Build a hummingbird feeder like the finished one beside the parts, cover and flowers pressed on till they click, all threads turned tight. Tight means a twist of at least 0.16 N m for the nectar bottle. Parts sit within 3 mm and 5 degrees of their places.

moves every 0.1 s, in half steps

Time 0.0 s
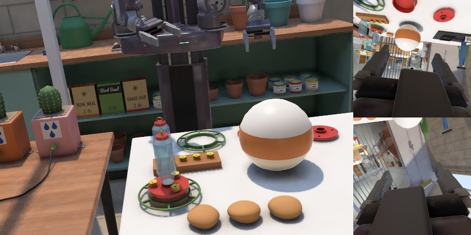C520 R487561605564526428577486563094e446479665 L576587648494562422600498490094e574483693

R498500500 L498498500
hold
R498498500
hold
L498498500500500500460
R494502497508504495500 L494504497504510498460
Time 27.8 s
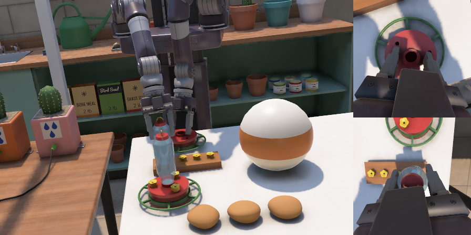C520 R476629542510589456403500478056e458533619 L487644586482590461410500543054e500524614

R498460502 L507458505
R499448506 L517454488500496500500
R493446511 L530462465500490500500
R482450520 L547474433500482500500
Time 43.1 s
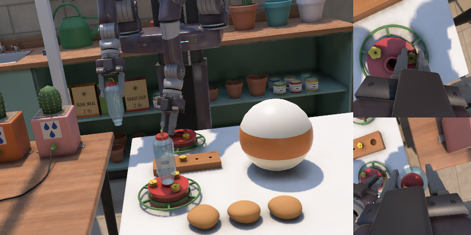C520 R433604585498590456400500505056e436489640 L475644585478589461414501551021e494524617

L502498502
hold
L502496502
L502496502500500500510
L500496502
hold
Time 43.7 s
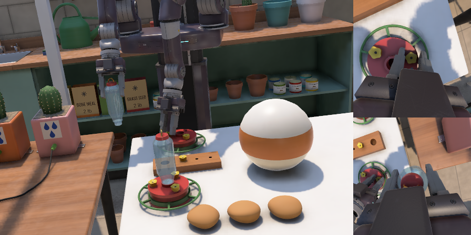C520 R433604585498590456400500505056e436489640 L476643585478589461414501551031e494524617

hold
L502494502
L505478506
L506462503
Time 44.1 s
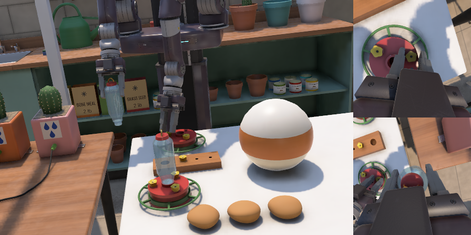C520 R433604585498590456400500505056e436489640 L476640586478589461414501551031e494522618

L513458489500496500500
L522462463500492500500
L533474430500484500500
L540484401502480500505
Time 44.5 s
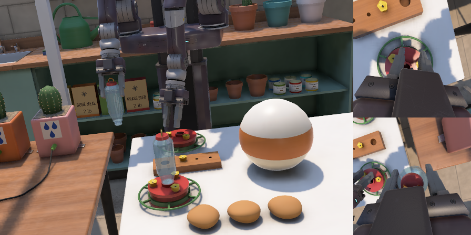C520 R433604585498590456400500505056e436489640 L482634575481590460410501543031e500515616

L543490391502478500500
L543492393500480500500
L534500408500484500500
L524512427500490500500
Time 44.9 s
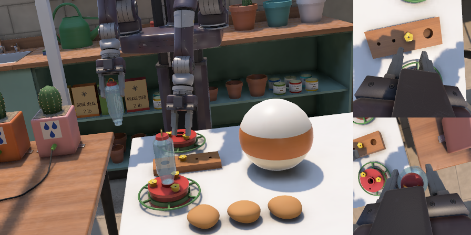C520 R433604585498590456400500505056e436489641 L490633552487590459405500531036e508520610

L511524453
L501528474
L499518490
hold
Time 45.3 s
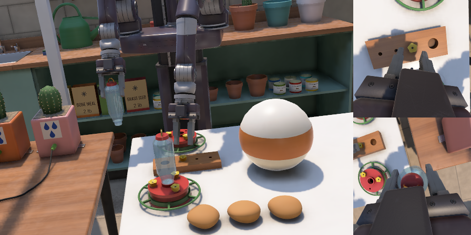C520 R433604585498590456400500505056e436489641 L491638547487590459405500530036e509528607

hold
hold
L496514496
L493530489498500502500
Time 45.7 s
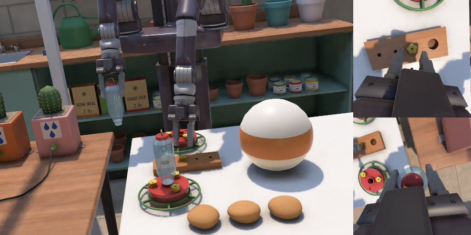C520 R433604585498590456400500505056e436489641 L490640546487590458405500530036e509529607

L492534485
L495530487
L495526490
L497522492
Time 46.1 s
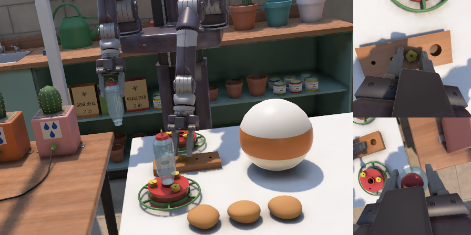C520 R433604585498590456400500505056e436489641 L489647543486590458405500530036e509538606

L498512496
hold
hold
L500498502500500500464
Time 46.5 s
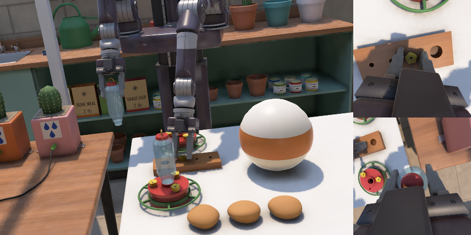C520 R433604585498590456400500505056e436489641 L489648542486590458405500530031e509541606

hold
hold
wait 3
L502478502
L502460502
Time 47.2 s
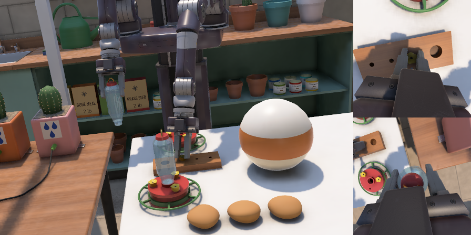C520 R433604585498590456400500505056e436489641 L489647542486590458405500530021e509539606

L501450508
L502448520
L505446548
Re500502500 L508448576500502500500e496420517
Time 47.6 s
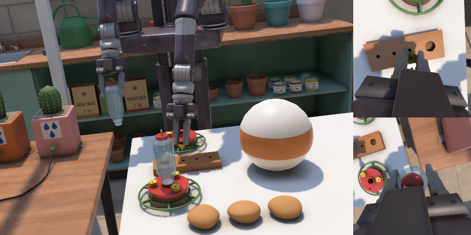C520 R433604585498590456400500505056e436489641 L489636547486589457405500530021e509526608

L510464597500506500500
L510482612502508500500
L509492620502508498500
L509496620502508500500
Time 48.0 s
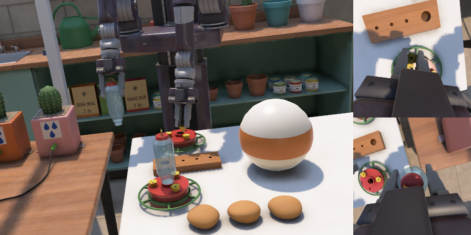C520 R433604585498590456400500505056e436489641 L491631570484589458406500535021e507513613

L509498618500508500500
L508500610500510500500
L507516582
L505532548502504500500
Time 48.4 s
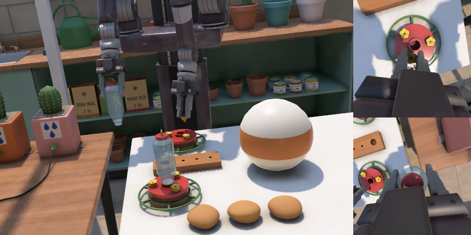C520 R433604585498590456400500505056e436489641 L492632592482589459409500541021e503511618

L504540522
L503536508
L500522504
hold
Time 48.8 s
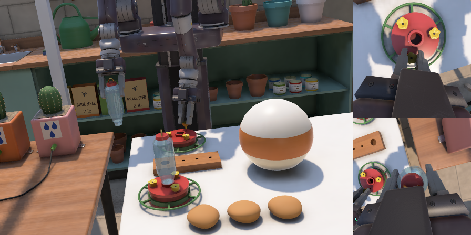C520 R433604585498590456400500505056e436489641 L492639595481590460409500541021e502519616

hold
hold
hold
L502502502
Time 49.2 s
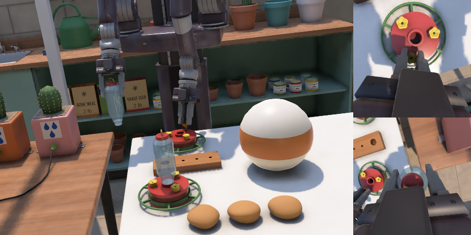C520 R433604585498590456400500505056e436489641 L492639595481590460409500541021e502519616

L501506506500500502500
L500506504
L500504502502500502500
L500504500
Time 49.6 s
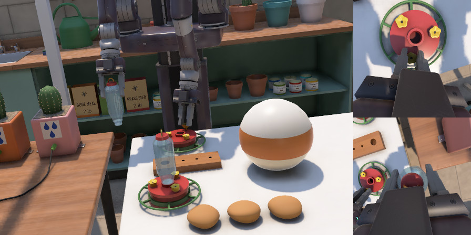C520 R433604585498590456400500505056e436489641 L492641595480590461409498541021e502520616

L500504498
L500504498
L498504498
L498504500
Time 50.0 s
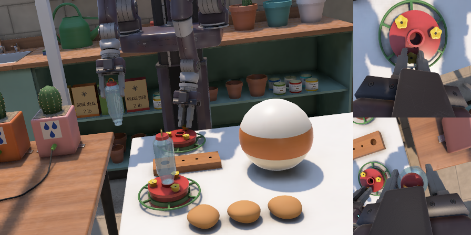C520 R433604585498590456400500505056e436489641 L492642594480590461409498541021e502521615

L500504502
L502506502
L502508502
L500510502
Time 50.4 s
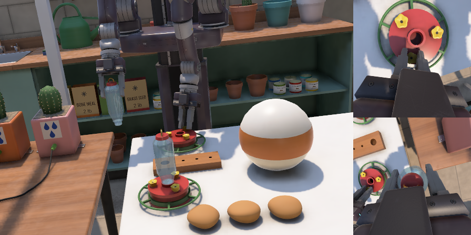C520 R433604585498590456400500505056e436489641 L492644594480590461409498541021e502523615

L500510502
L500498500500500500500
L500498500
L500498500
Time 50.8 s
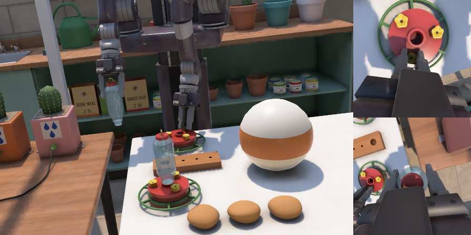C520 R433604585498590456400500505056e436489641 L492644594480590461409498541021e502523615

hold
hold
hold
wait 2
L500496502500500500510
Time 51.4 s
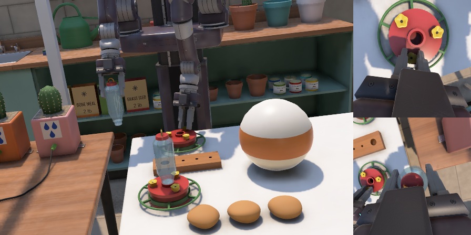C520 R433604585498590456400500505056e436489641 L492644594480590461409498541021e502523615

hold
hold
hold
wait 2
R526500501500494500500 L503482506
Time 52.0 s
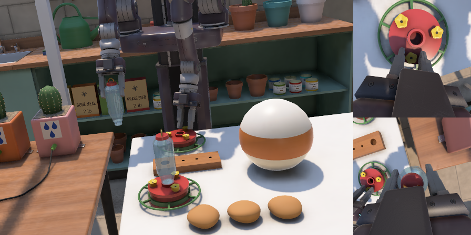C520 R433604585498590456400500505056e436489641 L492644594480590461409498541031e502523615

R557502502500486500500 L505466508
R589502503500476500500 L507460509498502500500
R615504504500470500500 L513460507494504503500
R629508502500468500500 L528466495483510510500
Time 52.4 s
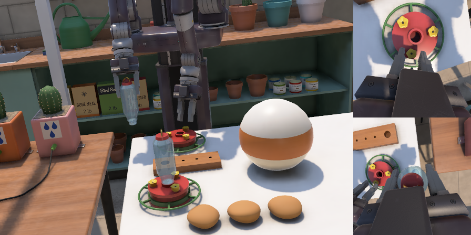C520 R450605585504590456401499489056e445490640 L493636596479589459410498543031e504516617

R633508502500466498500 L539476486471516515476
R633506502500466498500 L534490482469514515500
R629508504500468498500 L524502483473510511500
R607516505498474498500 L511514487483506506500
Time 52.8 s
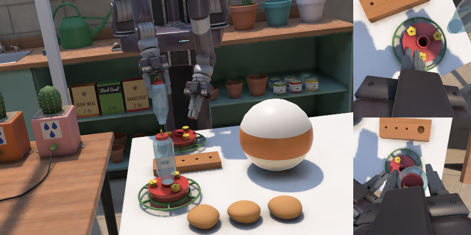C520 R478607585515590459406499466056e459494640 L500633592466576445414499552004e517521613

R579524506498482498500 L499522490
R545534505 L493516495
R519536504 L496504500500500500500
R504522504
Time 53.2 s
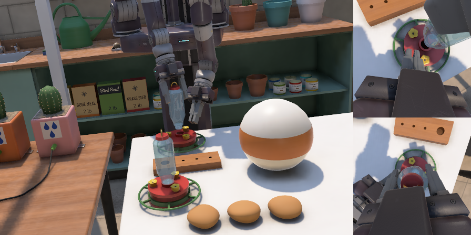C520 R489614586518589459409500458056e466500638 L500636590465574443415500553004e518526612

R500504502500500500500
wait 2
R498498502
hold
R498498502
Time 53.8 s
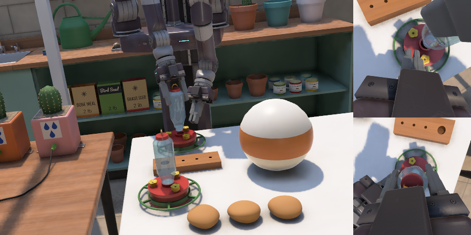C520 R489615586518590459409500458056e466501637 L500636591465574443415500553004e518526612

R498498502
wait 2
R498504504
R500510504 L498500500
R500510502 L495508494
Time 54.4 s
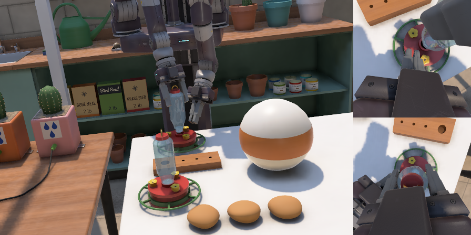C520 R489617586518590459409500458056e466502637 L500637590465574443415500553004e518526612

R500508500498500498500 L493518489500502500500
R500508500 L491522487
R500506500 L491522489
R500506502 L493518495
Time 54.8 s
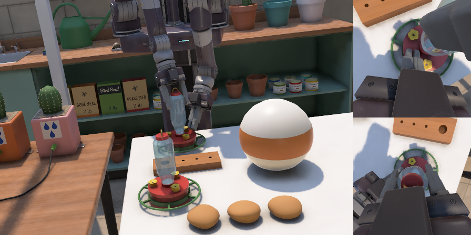C520 R489619585519589459409500458056e466504636 L498642587464574444415500553004e517531611

R500506502500500500510 L498512500
L500510502
R498506502502500500500 L500510500
R498498502510500503500 L498506500
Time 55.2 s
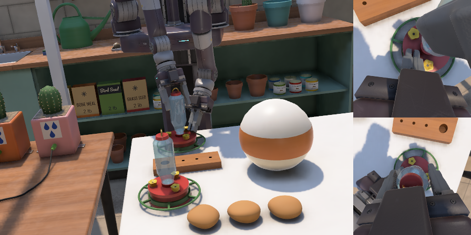C520 R489620585519590460409500458066e466505636 L498644587464574443415500553004e517533611

R499496506519500508500
R496494502519500510491
R496496502517500508500
R499498506515498504500
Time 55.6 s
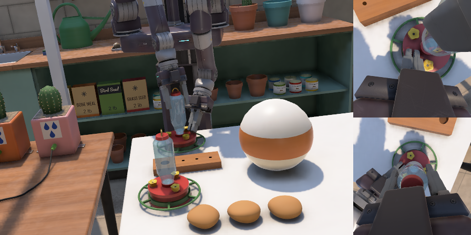C520 R489619586512595473409500458057e467504634 L498644587464574443415500553004e516533611

R499498506515498504500
R495496509519500508500
R495494507523500512500
R495496509525500511500
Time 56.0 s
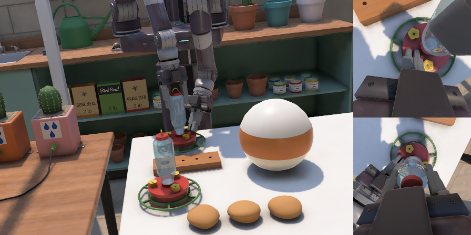C520 R488619588506599488409500458057e468505632 L498644587464574443415500553004e516533611

R497494508527500511500
R497494506519500510500
hold
hold
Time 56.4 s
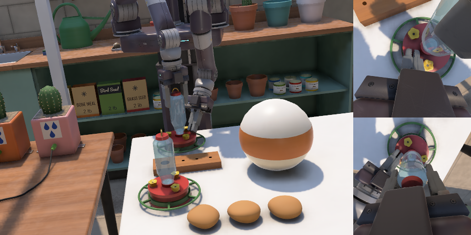C520 R488618588500600499409500458057e469508630 L498644587464574443415500553004e516533611

R498498500500502498493
hold
R498498500500500500500
hold
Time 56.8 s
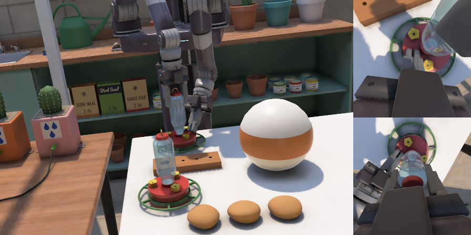C520 R488618588501600499409500458054e469508630 L498644587464574443415500553004e516533611

R498498500500500500495
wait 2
R498500502500514500500
R498502500500554498500
R498506500502592498500
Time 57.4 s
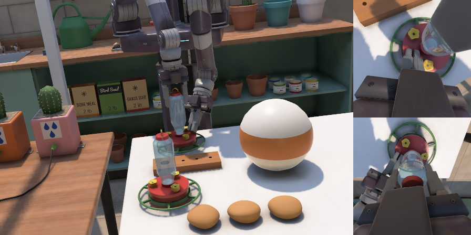C520 R488618588500600499401500484054e469508630 L498644587464574443415500553004e516533611

R500508500502608496500
R500508502500610496500
R500508502500610496500
R500506500499612494500
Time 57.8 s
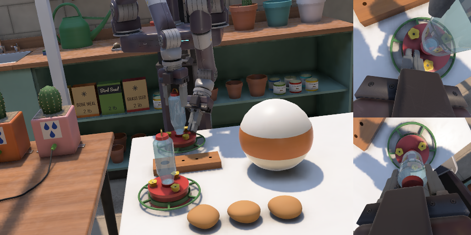C520 R488618588499600499422500562054e469508630 L498644587464574443415500553004e516533611

R500506500499612494500
R502506500497610494500
R502506500497610494500
R500506500497612494500
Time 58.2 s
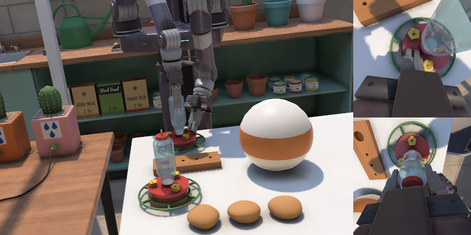C520 R488618588499600500493500600055e469509630 L498644587464574443415500553004e516533611

R500506500498612496500 L500504504
R500506498498610496500
R500506500496610496500
R500506500498598498500
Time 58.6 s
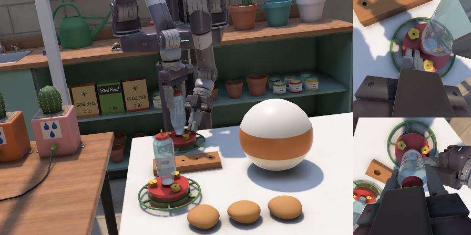C520 R488619589500600499568500573055e469509630 L498644587464574443415500553004e516533611

R500506498498556498500
hold
R500506500
hold
R500506500498500500516
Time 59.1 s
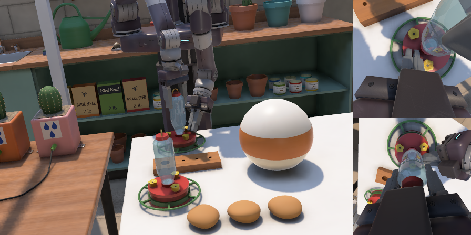C520 R488619588500600499579500562054e469509630 L498644587464574443415500553004e517533611

hold
hold
hold
R498498502500486500500
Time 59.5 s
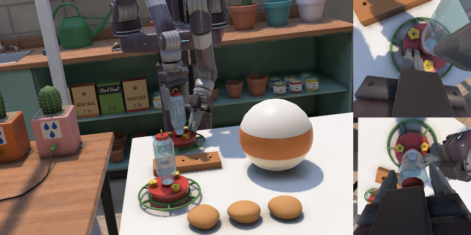C520 R488620588500600499579501562070e469509630 L498644587464574443415500553004e517533611

R498498502500446500500
R500498502500410500500
R500498502498394502500
R500498502498390502500
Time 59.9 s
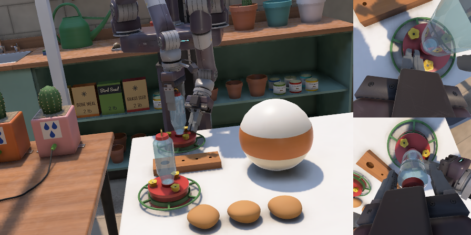C520 R488620588500600498532501595070e469509630 L498644587464574443415500553004e517533611

R500500502500392502500
R498500502500392502500
R498498502500392502500
R498498500500392502500
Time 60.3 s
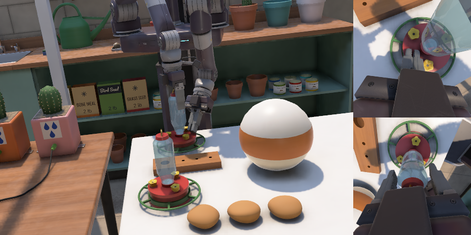C520 R488620588500600499452501588070e469509630 L498644587464574443415500553004e517533611

R500500502500392502500
R500500502500392502500
R500498502500390500500
R498498502500392502500
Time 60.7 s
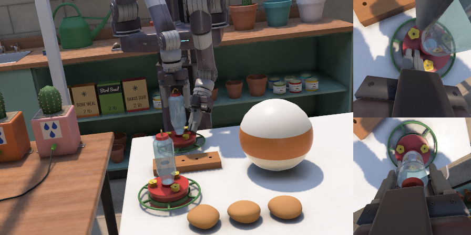C520 R488620588501600499403501525070e469509630 L498644587464574443415500553004e517533611

R498498502500392502500
R498498502500392502500
R498500500500392502500
R500500500498392502500
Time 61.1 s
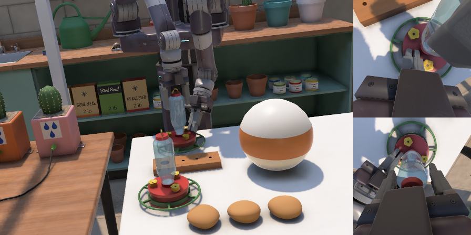C520 R488620588500600500416500446070e469510630 L498644587464574443415500553004e517533611

R500498502498392502500
R498498502500392502500
R498498502500390502500
R500498500500390502500
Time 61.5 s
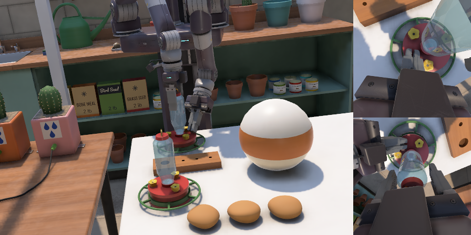C520 R488620588500600499483499401070e469509630 L498644587464574443415500553004e517533611

R500498502500392502500
R500500502500392500500
R498498502498392500500
R498498500498392502500
